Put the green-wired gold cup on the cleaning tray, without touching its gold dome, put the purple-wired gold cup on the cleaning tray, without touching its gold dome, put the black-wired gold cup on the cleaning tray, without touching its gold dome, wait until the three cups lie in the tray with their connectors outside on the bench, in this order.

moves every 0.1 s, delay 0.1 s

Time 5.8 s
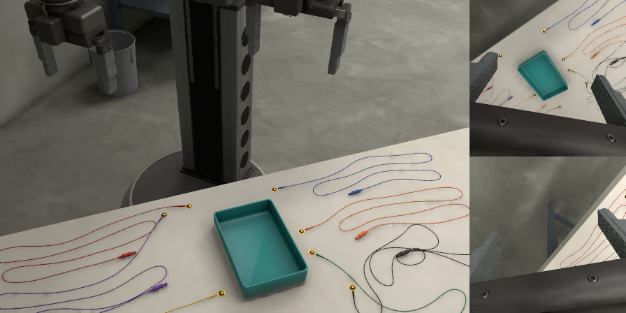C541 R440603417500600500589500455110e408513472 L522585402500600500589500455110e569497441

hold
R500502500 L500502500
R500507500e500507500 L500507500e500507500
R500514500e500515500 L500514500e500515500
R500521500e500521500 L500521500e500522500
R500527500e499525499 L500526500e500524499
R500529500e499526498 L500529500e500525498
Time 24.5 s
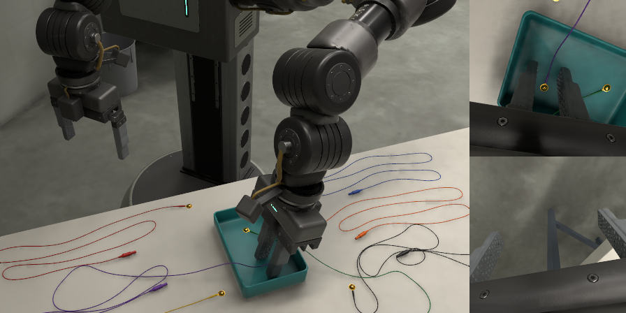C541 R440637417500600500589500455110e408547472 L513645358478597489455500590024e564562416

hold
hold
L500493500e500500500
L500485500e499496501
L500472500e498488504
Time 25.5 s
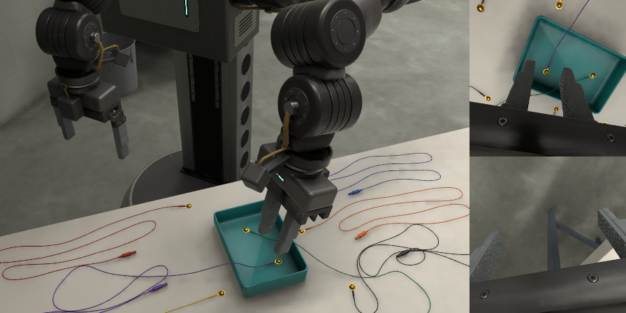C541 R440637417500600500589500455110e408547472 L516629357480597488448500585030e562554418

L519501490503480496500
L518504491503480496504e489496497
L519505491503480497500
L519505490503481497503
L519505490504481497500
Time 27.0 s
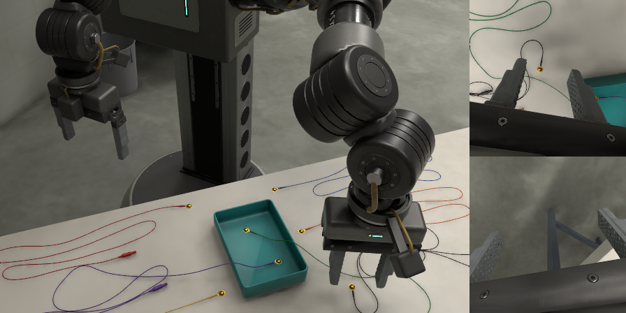C541 R440637417500600500589500455110e408547472 L542634343500600499400500507049e540559409

hold
hold
hold
L500505501500499500477
L500510503500498500463
L501518504500497500500
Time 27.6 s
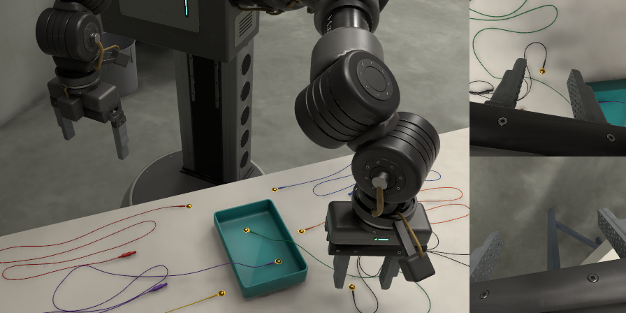C541 R440637417500600500589500455110e408547472 L543634342500600500400500503049e539560408

L501522505500496500500
L501522504500496500500
L500519503
L499514502
L500511501
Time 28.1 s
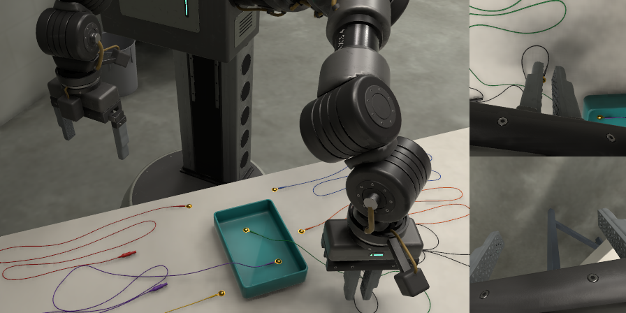C541 R440637417500600500589500455110e408547472 L544644344500600500400500498012e544563408

L500508500
L500506500
L500504500
hold
hold
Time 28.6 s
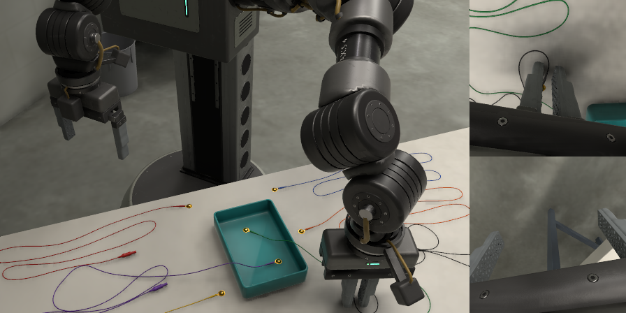C541 R440637417500600500589500455110e408547472 L544648344500600500400500498012e546565408

L500501501500500500488
hold
hold
hold
L501500500
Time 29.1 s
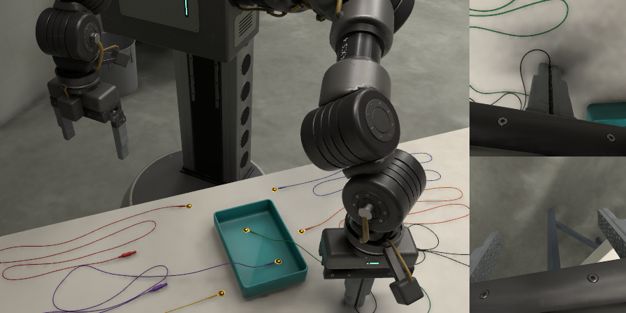C541 R440637417500600500589500455110e408547472 L543648344500600499400500498002e546565408

L501495500
L500488500
L499477500
L499470500
L500472501
L500480500
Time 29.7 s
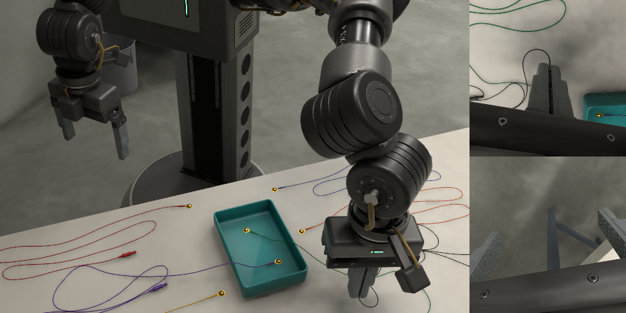C541 R440637417500600500589500455110e408547472 L544640344500600500400500498002e544561409

L500490500
hold
hold
hold
hold
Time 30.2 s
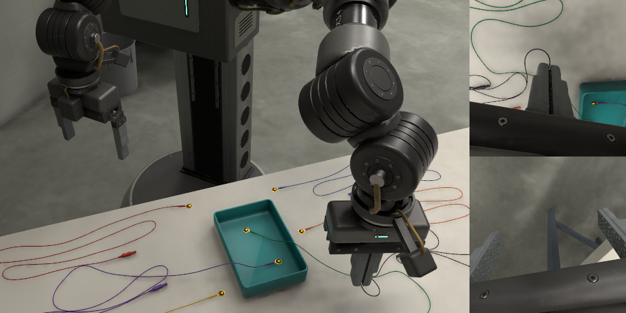C541 R440637417500600500589500455110e408547472 L544635344500600500400500498002e543558410

hold
hold
hold
hold
hold
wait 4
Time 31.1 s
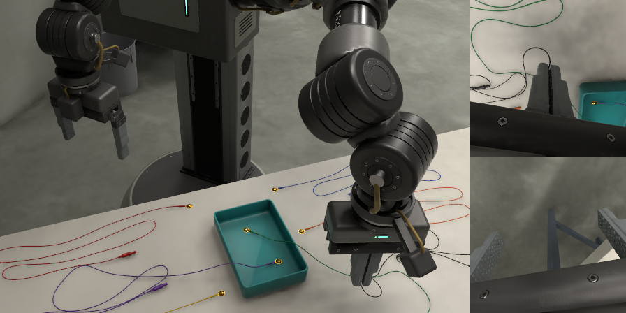C541 R440637417500600500589500455110e408547472 L544635344500600500400500498002e542558410

hold
hold
hold
hold
hold
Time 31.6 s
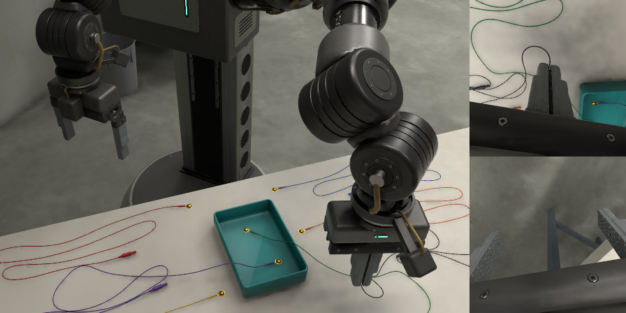C541 R440637417500600500589500455110e408547472 L544635344500600500400500498002e542558410

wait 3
L496499503500497500500
L491498506500494500500
L481496511500490500500
L473495517500486500500
L466495521500482500500
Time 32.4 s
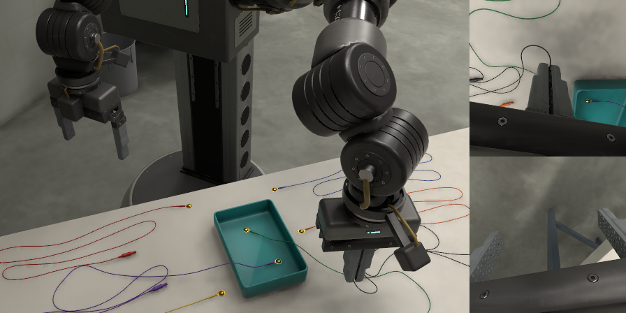C541 R440637417500600500589500455110e408547472 L540635346500600500400500490002e544557411

L464497523500480500500e507488507
L463499523500479500500e504488507
L462500524501479501500
L461500524501479501500
L462501524500480501500
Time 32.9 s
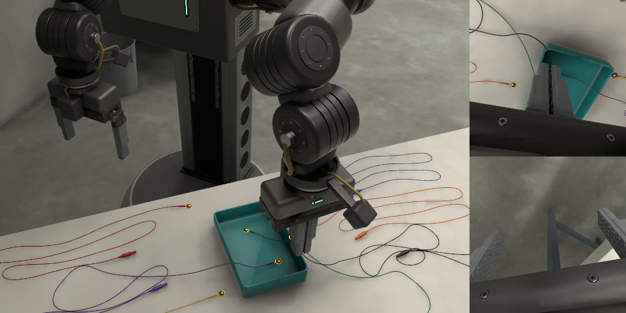C541 R440637417500600500589500455110e408547472 L523633357501600500409500458002e547551414

L466507522500481500500
L472515518500484500500
L483524510501490500500
L494527503
L501523498
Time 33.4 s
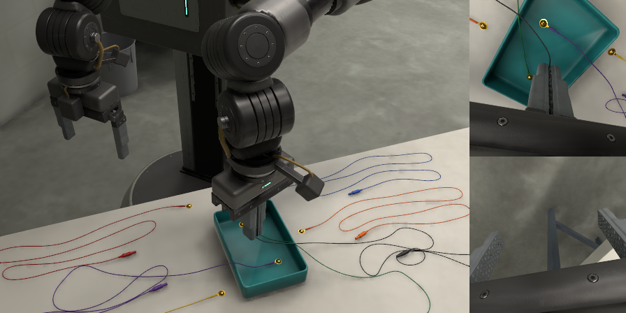C541 R440637417500600500589500455110e408547472 L508639367501600500425500434002e546553413

L503515497500500501523
L502507498
hold
hold
hold
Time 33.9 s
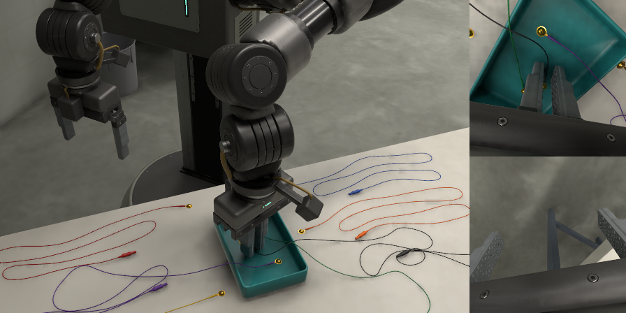C541 R440637417500600500589500455110e408547472 L508646366500600500425500434018e546557411

hold
hold
hold
L500494500
L500485500
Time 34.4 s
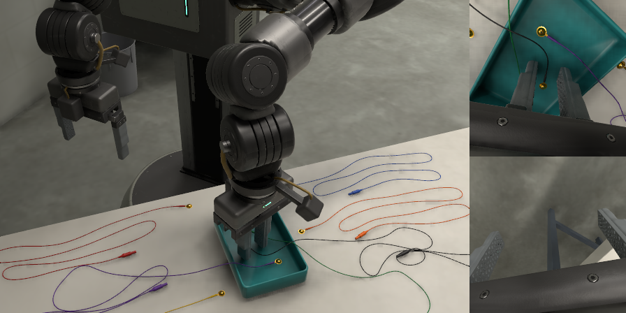C541 R440637417500600500589500455110e408547472 L508646366500600500425500434025e546557411

L500472501
L500461502500500500515e496475511
L503455509e501470516
L506455519500500499540
L512462533500500499540e523472526
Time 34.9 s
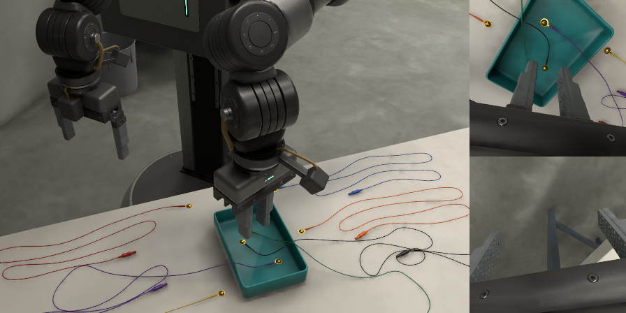C541 R440637417500600500589500455110e408547472 L509632367500600500425500434027e546548415

L517471542500500500540e532476529
L519478547500500500540e535478532
L517482544501500500540e530480531
L512487534
L507491522
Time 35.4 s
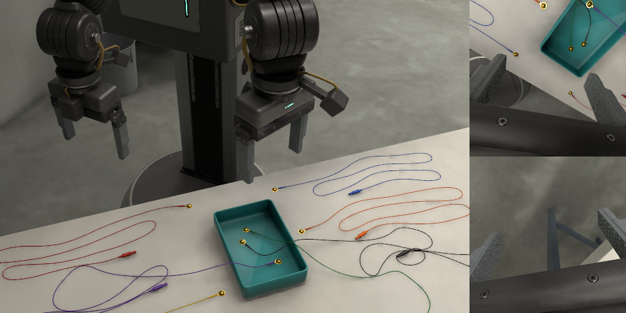C541 R440637417500600500589500455110e408547472 L516617386500600499425499434099e560536429

L503496510
hold
hold
L500500501
hold
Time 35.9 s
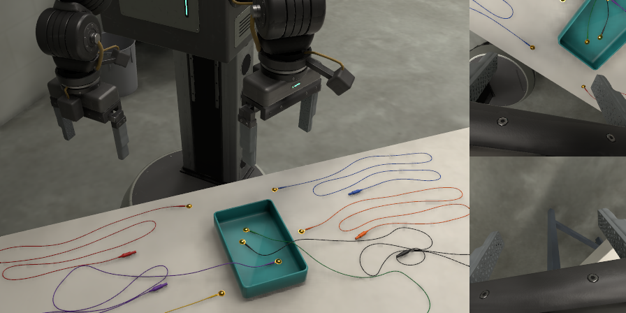C541 R440637417500600500589500455110e408547472 L518615391500600500425500434110e564534433

hold
hold
hold
hold
hold
